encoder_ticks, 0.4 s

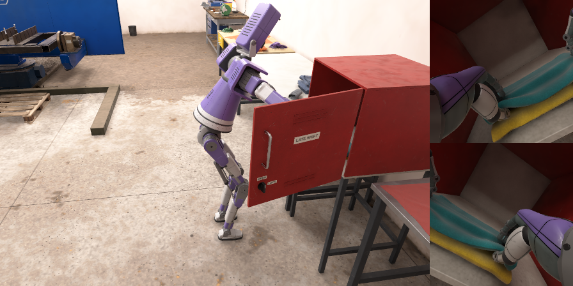R joints 84 60 -108 93 -39 -40 133, 575 -294 832, 54 6 -84, 84 0 54, 27, tips 15 26 125, 21 68 125, 4 68 126, -13 68 121. L joints 70 6 -88 77 -24 -67 98, 576 -95 833, 54 -8 -84, -84 1 -54, 27, tips 15 -26 124, 21 -68 125, 4 -68 125, -12 -69 122. Torso joints 460. Base. Camera -361 -1700 1742, 13 86 -50, 99 -15 0
3006,2730,822,3111,1605,1593,3556,27,15,26,125,21,68,125,4,68,126,-13,68,121,2848,2122,1043,2925,1779,1280,3167,27,15,-26,124,21,-68,125,4,-68,125,-12,-69,122,460,0,0,2048

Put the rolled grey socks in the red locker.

3017,2771,795,3185,1616,1564,3538,33,15,23,125,21,70,125,4,71,125,-13,72,121,2838,2147,1030,3009,1782,1221,3156,34,15,-23,124,21,-71,125,4,-71,125,-12,-71,122,460,0,0,2048
